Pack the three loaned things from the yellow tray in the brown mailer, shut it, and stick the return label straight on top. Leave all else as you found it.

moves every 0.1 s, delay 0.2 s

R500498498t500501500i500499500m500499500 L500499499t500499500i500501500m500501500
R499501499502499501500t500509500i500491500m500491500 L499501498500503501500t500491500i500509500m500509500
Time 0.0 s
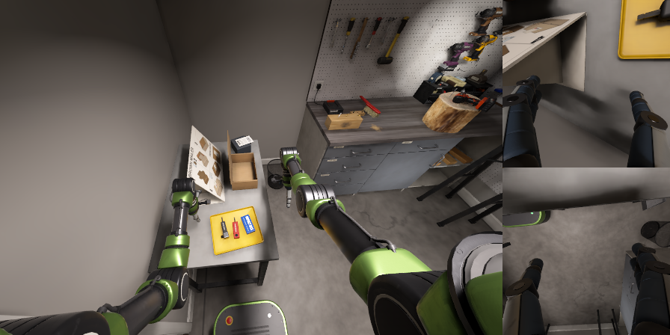C548 R544707387500600500490500600126t500425646i512574647m488574647e547621323 L429706368495588548508548413126t500575645i512426647m488426647e438652270

R498506500505497502500t500512500i500488500m500488500 L497503496500509503500t500488500i500512500m500512500
R497513502511493505500t500511500i500489500m500489500 L493507493500519507500t500489500i500511500m500511500
R495519503517489507500t500510499i500490499m500490499 L488510489500529512500t500489500i500511500m500511500
R493518499522486509500t500511500i500489500m500489500 L485511485498537515500t500489500i500511500m500511500
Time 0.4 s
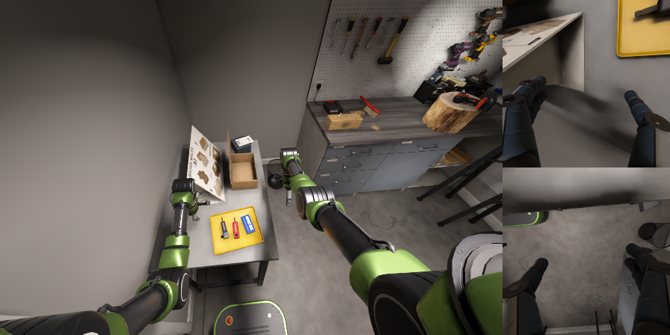C548 R544708387498600503488497599111t500435646i512563647m488563647e547622322 L429707367497588548502548412112t500565646i512436647m488436647e439652270

R492511492525485510500t500511500i500489500m500489500 L484510482497542516500t500489500i500511500m500511500
R492498481525485510500t500512500i500488500m500488500 L484508481495543516500t500489500i500511500m500511500
R492484469525486510500t500503500i500498500m500498500 L485505480493542515500t500498500i500502500m500502500
R492472459524487509500i500500499m500500499 L486504480492541515500t500500499i500500499m500500499
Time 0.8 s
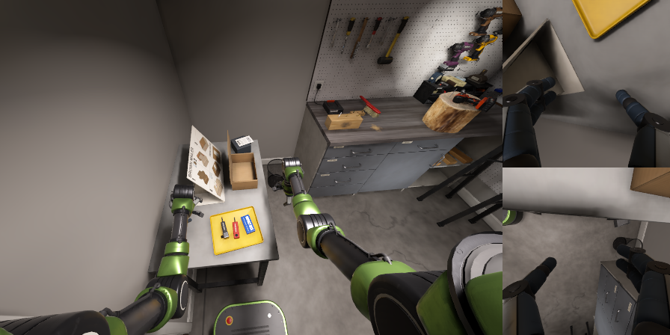C548 R541714387485595527474470592086t500448646i512551647m488551647e549638306 L424711363503589546456543421086t500552646i512449647m488449647e439654265

R492461450523488509500t500502500i500498500m500498500 L486502479491541515500t500498500i500501500m500501500
R492453444521489509500t500516499i500488500m500488500 L485502478490543515500t500484499i500512500m500512500
R492447441519490508500t500504500i500496500m500496500 L484500477489543514500t500495500i500505500m500505500
R493446441518491508500 L484500477489544513500t500491500i500508500m500508500
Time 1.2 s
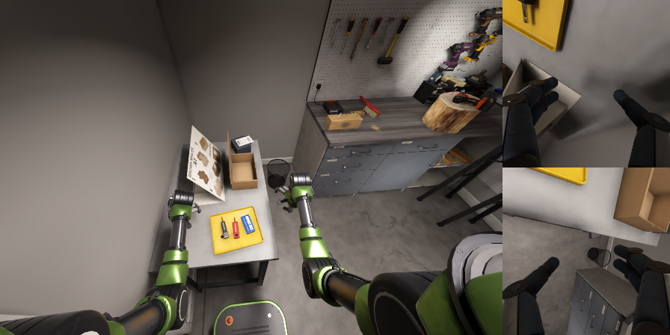C548 R537702372467580551465440572073t500455646i512545647m488545647e551656270 L418713355507594532413522457075t500546646i512454647m488454647e439656258

R493446442517491507500t500495500 L485499477488544512500t500504500i500498500m500498500
R493449445516492507500 L486499477487544512500
R494455453514493506500 L486498477487543511500
R496465463510495505500 L485498476486543510500
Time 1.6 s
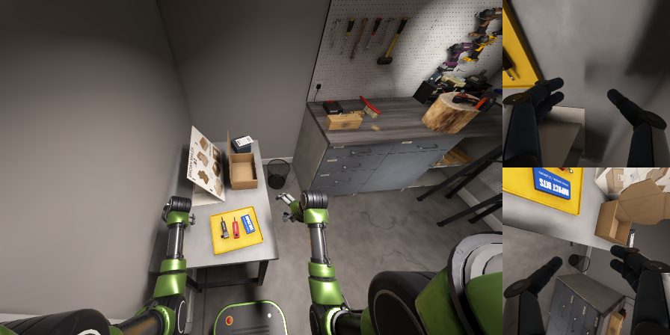C548 R535685354456566561464425556071t500455646i512543646m488543646e552658250 L413713348506598517400506500066t500542646i512458647m488458647e439657254

R497478477506497503500 L485497476486543509500
R498488489 L486497477486543509500
L486497478486541508500
L487498480487537508500
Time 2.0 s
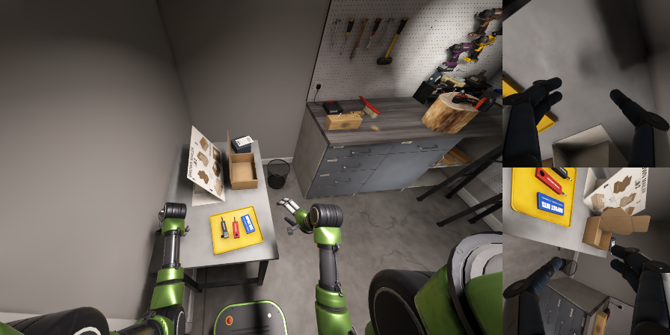C548 R533673342450556565465417545072t500455646i512544646m488544646e551657233 L407712339497600497417499556071t500545645i512456647m488456647e440658246

R501500499 L490498484490529506500
L493498489493520504500
L497498494496511502500
L499499497
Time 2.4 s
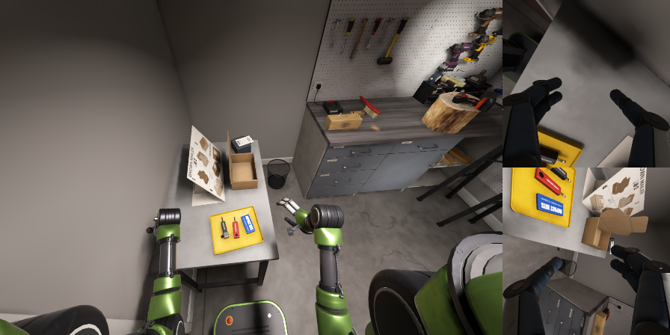C548 R533673342449556565466417545072t500455646i512544646m488544646e551657233 L403712333486598487443503582071t500545645i512456647m488456647e441658242

hold
hold
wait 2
R500499498 L500499498
L500499497
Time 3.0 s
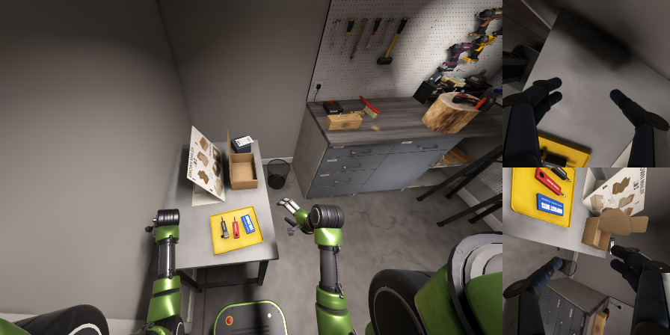C548 R533673342449556565466417545072t500455646i512544646m488544646e551657233 L402712332484598486447504585071t500545645i512456647m488456647e441658241

R500499498
hold
hold
hold
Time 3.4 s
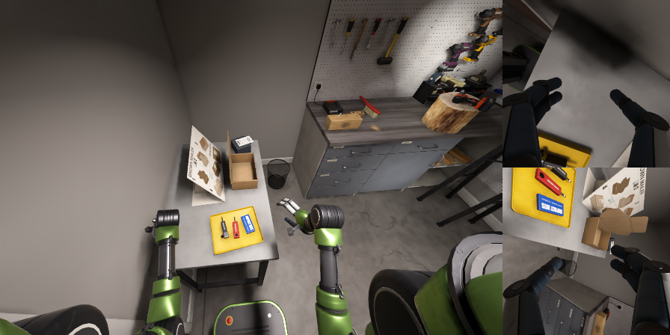C548 R533673342449556565466417545072t500455646i512544646m488544646e551657232 L402711332484598486447504585071t500545645i512456647m488456647e441658241

B500497503
B499491509
B497482517
L503498499 B496472525
R505499498501500501500 B496464532
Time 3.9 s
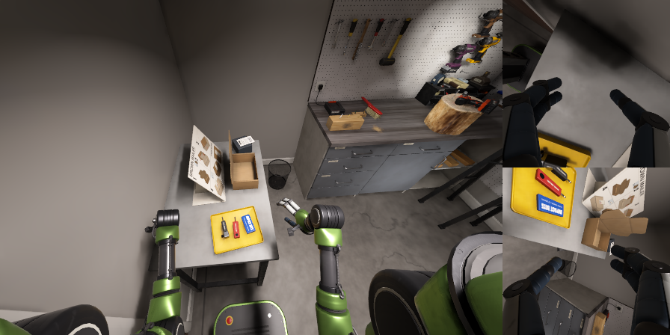C548 R534673342450557565465418545072t500455646i512544646m488544646e553657232 L403712332485598485447504585071t500545645i512456647m488456647e443658241

B496456539
B495450545
B494444551
B494440556
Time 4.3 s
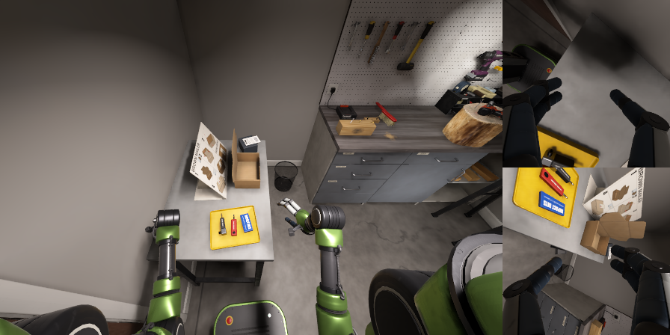C548 R534672342449556566466417544072t500455646i512544646m488544646e549657232 L403711332484598486447504585071t500545645i512456647m488456647e439658243

R500500499 B495436559
B495433561
B494431563
B494431563
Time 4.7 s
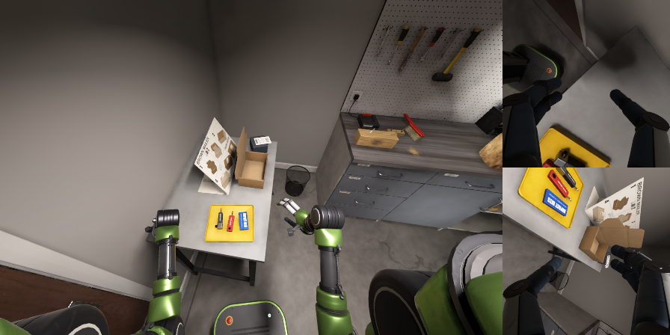C548 R533672342449556566466417544072t500455646i512544646m488544646e551657233 L403711332485598486447504585071t500545645i512456647m488456647e442658242

B494432562
B494434560
B494437558
B495442554
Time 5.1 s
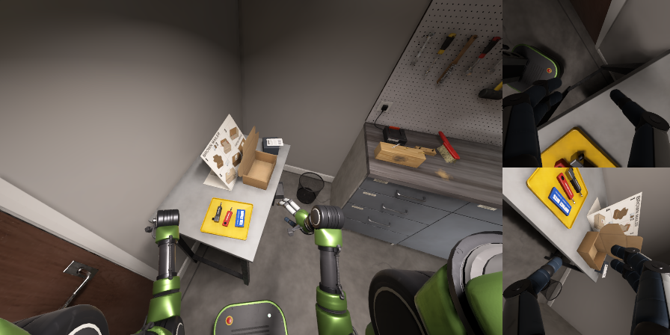C548 R533673342449556566466417544072t500455646i512544646m488544646e550657233 L402711332484598486447504585071t500545645i512456647m488456647e440658242

B495448548
B495454542
B496461536
B497469529
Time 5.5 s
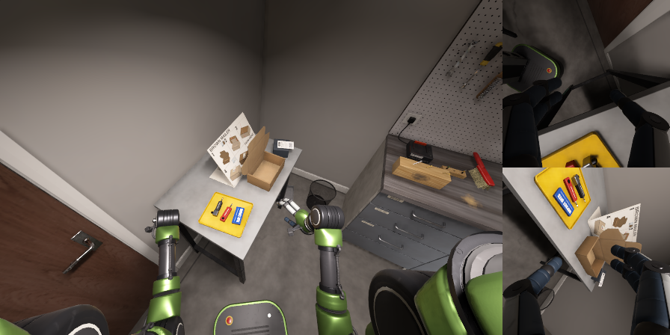C548 R532673342449556566466417544072t500455646i512544646m488544646e550657232 L402711332484598486447504585071t500545645i512456647m488456647e440658241

B497477521
B498486513
hold
B501496502
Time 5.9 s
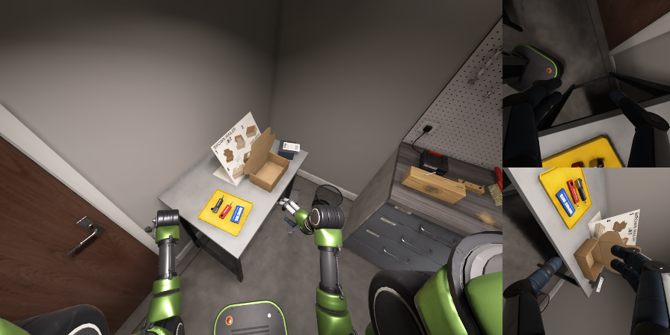C548 R532673342449556566466417544072t500455646i512544646m488544646e549657232 L402711332484598486447504585071t500545645i512456647m488456647e439658241

B503492505
B506484509
B508478513
B510472516
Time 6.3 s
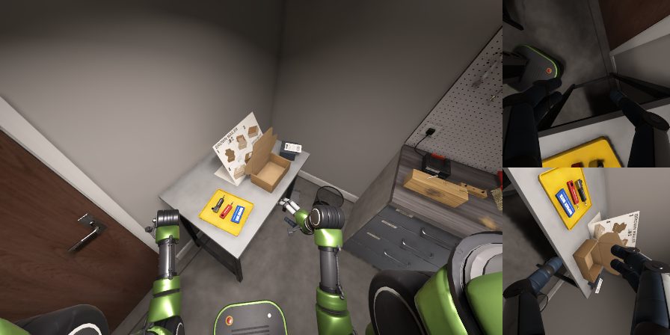C548 R534672342450556566466417544072t500455646i512544646m488544646e552657232 L403712333485598486447504585071t500545645i512456647m488456647e442658242

B513466520
B515461523
B517456526
B519452529
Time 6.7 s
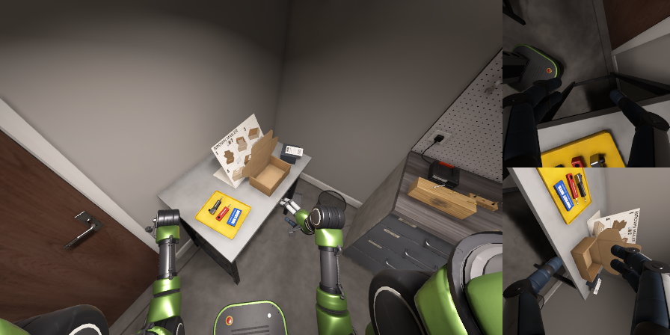C548 R533673342449556566466417544072t500455646i512544646m488544646e549657231 L403711332484598486447504585071t500545645i512456647m488456647e439658241

B521448532
B522444534
B524440536
B525437538
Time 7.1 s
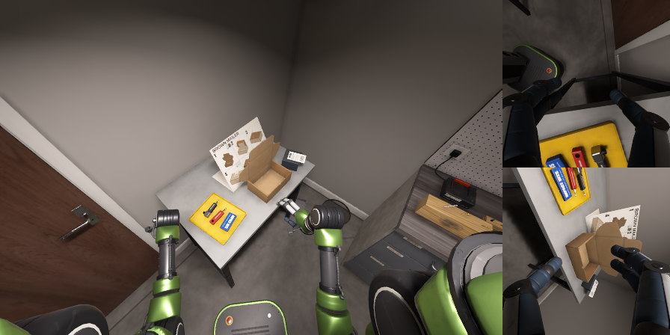C548 R533672342449556566466417544072t500455646i512544646m488544646e551657232 L403712332485598486447504585071t500545645i512456647m488456647e442658242

B526435539
B527433540
B528431541
B529430542
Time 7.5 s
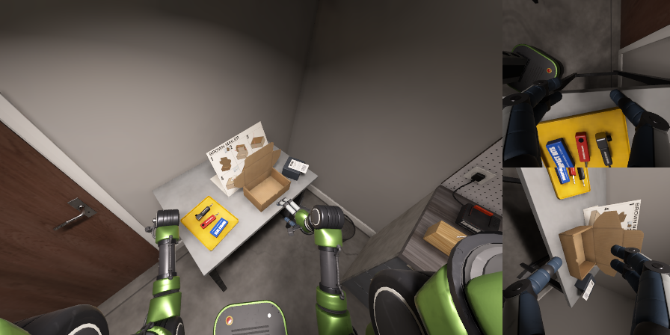C548 R533673342449556566466417544072t500455646i512544646m488544646e547657230 L402711332484598486447504585071t500545645i512456647m488456647e438658241

B529430543
B529430542
B528431542
B527432541
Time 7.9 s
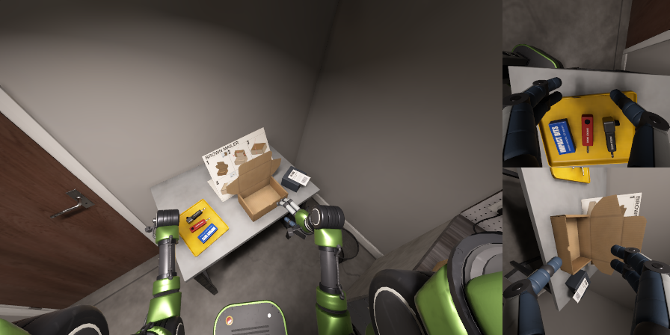C548 R533673342449556566466417544072t500455646i512544646m488544646e547657230 L402711332484598486447504585071t500545645i512456647m488456647e437658241

B527434540
B526436538
B524439537
B523443535
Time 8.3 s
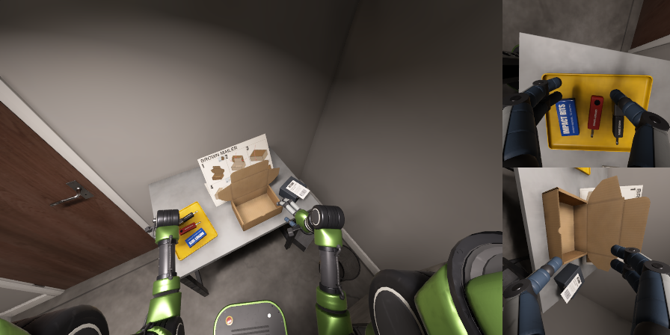C548 R533673342449556566466417544072t500455646i512544646m488544646e550657232 L402711332484598486447504585071t500545645i512456647m488456647e440658242

B522446532
B520450530
B517455527
B515460524
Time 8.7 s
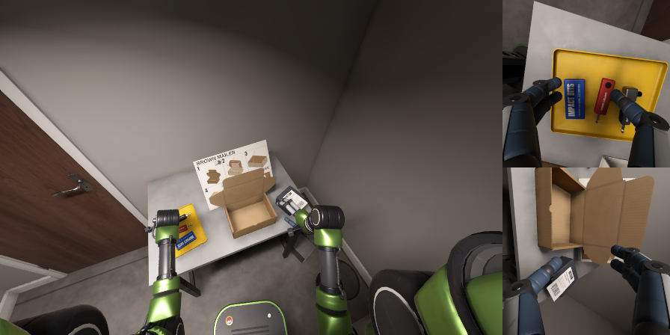C548 R533673342449556566466417544072t500455646i512544646m488544646e547657230 L402711332484598486447504585071t500545645i512456647m488456647e438658241

B513465521
B511470518
B509476514
B507483510
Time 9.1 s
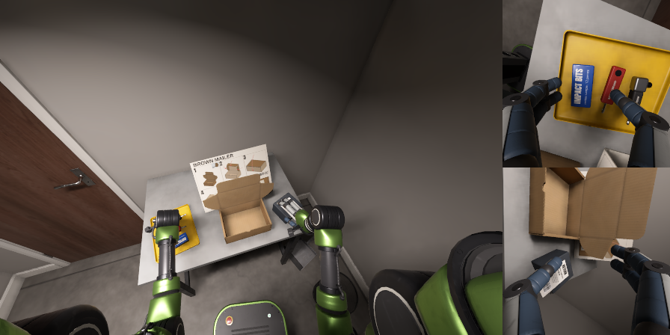C548 R532673342449556566466417544072t500455646i512544646m488544646e550657232 L402711332484598486447504585071t500545645i512456647m488456647e440658241

B505489507
hold
hold
hold
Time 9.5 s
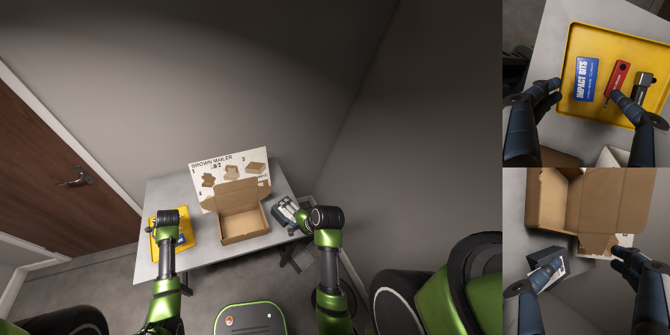C548 R532673342449556566466417544072t500455646i512544646m488544646e549657231 L402711332484598485447504585071t500545645i512456647m488456647e440658240

hold
hold
hold
hold
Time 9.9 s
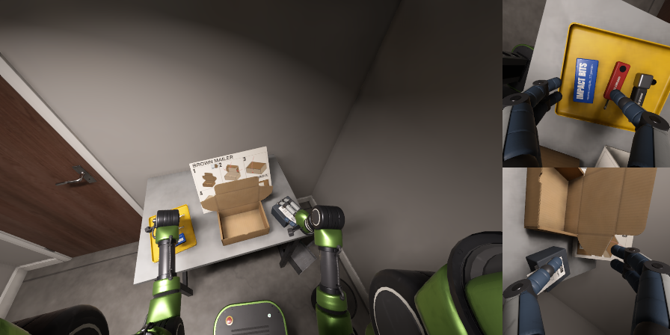C548 R533672342449556566466417544072t500455646i512544646m488544646e551657232 L403711332484598486447504585071t500545645i512456647m488456647e442658241

hold
hold
hold
hold
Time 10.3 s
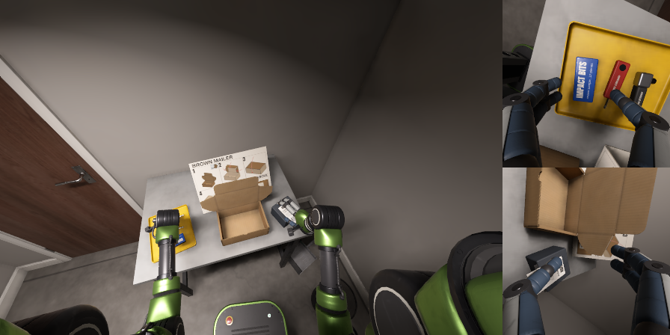C548 R533673342449556566466417544072t500455646i512544646m488544646e550657232 L402711332484598486447504585071t500545645i512456647m488456647e441658241

L499507497t500498500i500502500m500502500
L499516496t500495500i500505500m500505500
L498528493
L498535493t500495500
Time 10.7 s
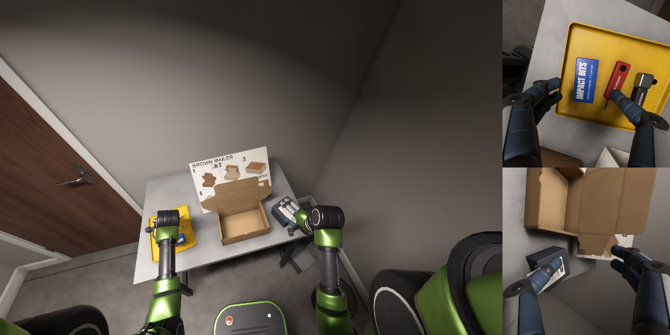C548 R533673342449556566466417544072t500455646i512544646m488544646e551657232 L402713332484598486447504585070t500544645i512457647m488457647e441658241

L498535494t500499500
L499529496
L499520498501500500500
L500512499
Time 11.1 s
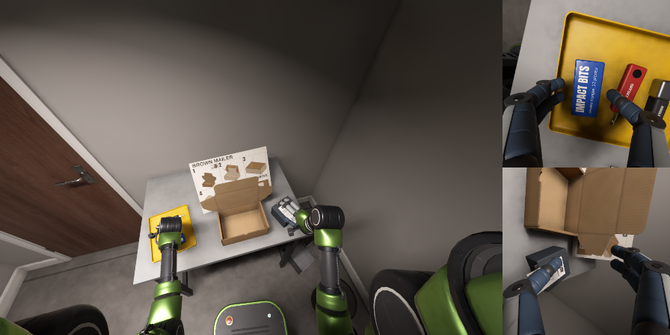C548 R533673342449556566466417544072t500455646i512544646m488544646e551657232 L402725330484598485447504585061t500539645i512461647m488461647e441658240

hold
hold
hold
Lt500491500i500508500m500508500
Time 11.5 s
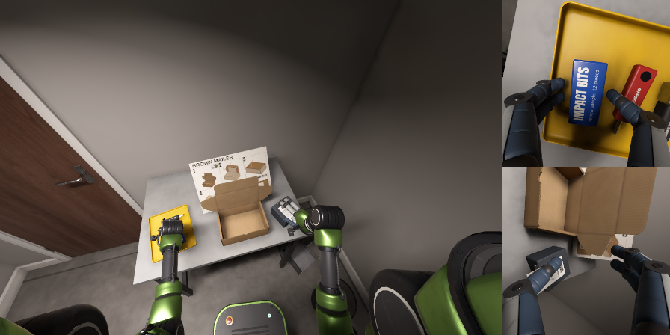C548 R533673342449556566466417544072t500455646i512544646m488544646e551657232 L401728330484598486447503585061t500539645i512461647m488461647e441658240

Lt500488500i500512500m500512500
Li500512500m500512500
Lt500495499i500505499m500505499
Lt500490497i500507498m500507498
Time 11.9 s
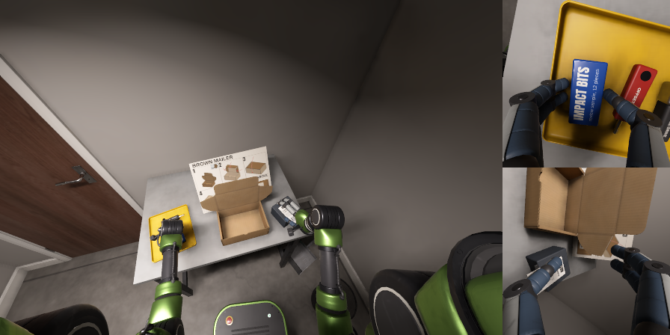C548 R533673342449556566466417544072t500455646i512544646m488544646e550657232 L401728330484598486447504585045t500531645i512469647m488468647e441658241

Lt500484495i500512496m500511497
L500500499t500485496
L500497499t500484496i500515497m500514498
L500490499
L500480499
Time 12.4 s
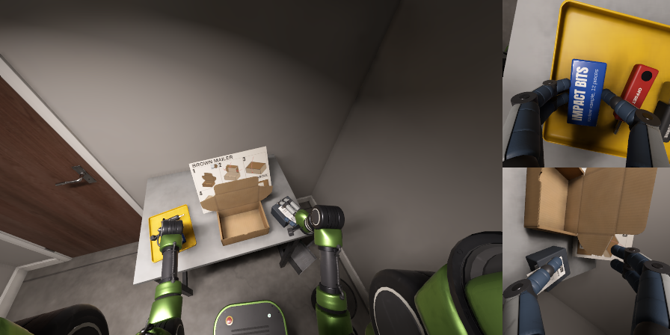C548 R533673342449556566466417544072t500455646i512544646m488544646e551657232 L402728330485598486447504585043t500529644i512470646m488469646e441658241

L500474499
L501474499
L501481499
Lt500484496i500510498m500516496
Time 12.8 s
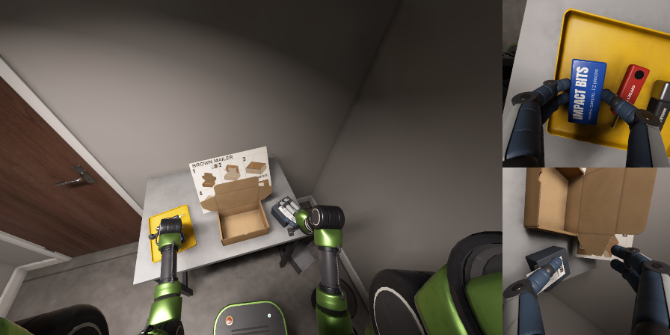C548 R533673342449556566466417544072t500455646i512544646m488544646e551657232 L401722330484598486447503585040t500528644i512474646m488469647e441658239

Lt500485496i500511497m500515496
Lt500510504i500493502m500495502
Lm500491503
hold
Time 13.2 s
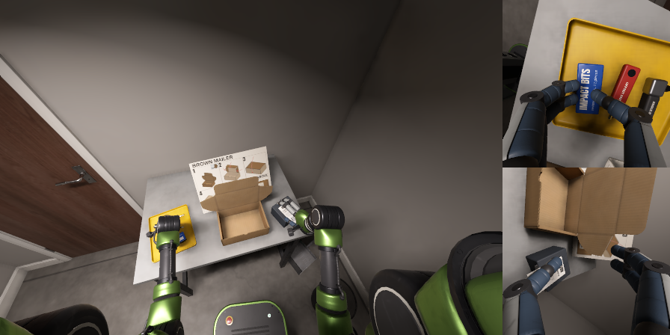C548 R533673342449556566466417544072t500455646i512544646m488544646e551657232 L402719330484598486447503585013t500514641i512483644m488483643e441658239

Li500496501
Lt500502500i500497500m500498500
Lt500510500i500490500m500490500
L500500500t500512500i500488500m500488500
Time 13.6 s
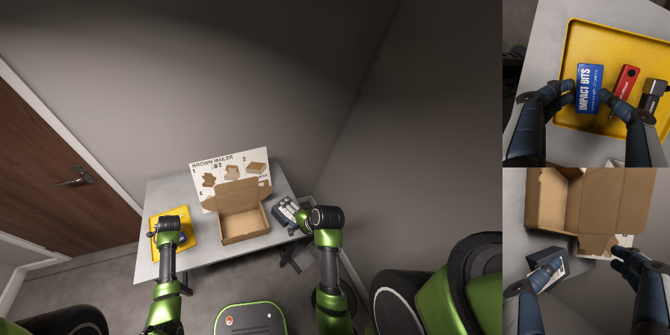C548 R533673342449556566466417544072t500455646i512544646m488544646e551657232 L402719330484598486447504585035t500527645i512475646m488475646e441658239

L500501500i500490500
L501502500
L501503500
L501503501500499500500t500501500
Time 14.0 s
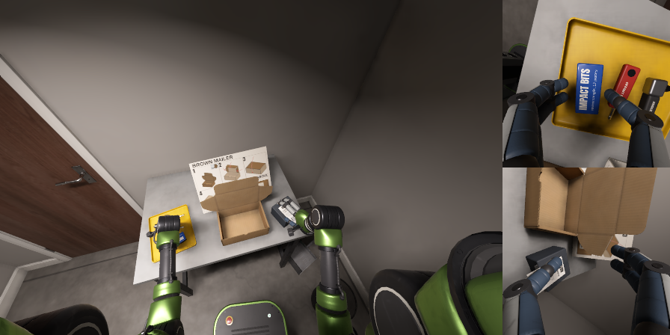C548 R533673342449556566466417544072t500455646i512544646m488544646e551657232 L402719330484598486447504585057t500538645i512464646m488464646e441658239

L500503501
L500503501
L500503501
L501503501
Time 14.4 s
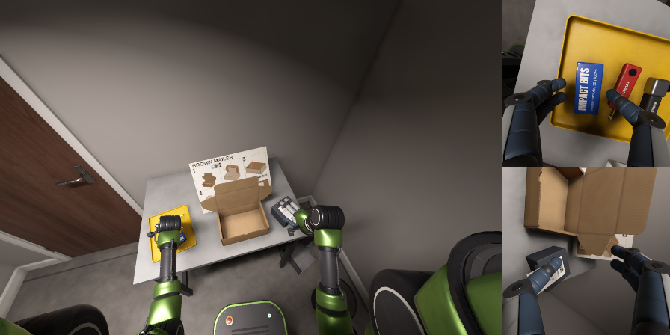C548 R533673342449556566466417544072t500455646i512544646m488544646e551657232 L402720331485598486446504584059t500539645i512463646m488463646e441658240

L501505500
L501508500
L500513499
L500517500
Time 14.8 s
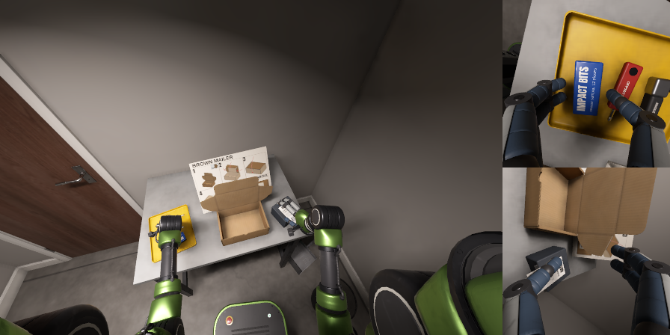C548 R533673342449556566466417544072t500455646i512544646m488544646e551657232 L402722331485598486446504584059t500539645i512463646m488463646e441658241

L500517499
L500513499
hold
hold
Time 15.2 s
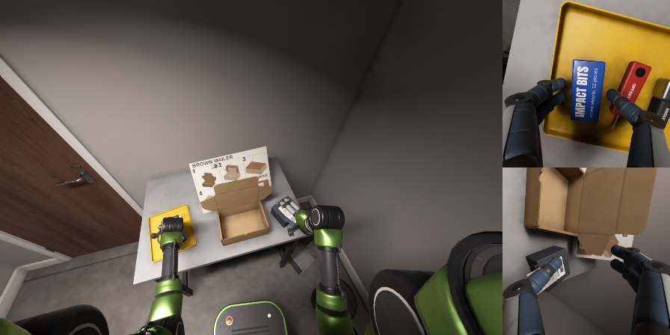C548 R533673342449556566466417544072t500455646i512544646m488544646e551657232 L402727331485598486446504584059t500539645i512463646m488463646e441658242

L501502498500499500500
Lt500499500i500501500m500501500
Lt500490500i500510500m500510500
Lt500495500i500503500m500503500
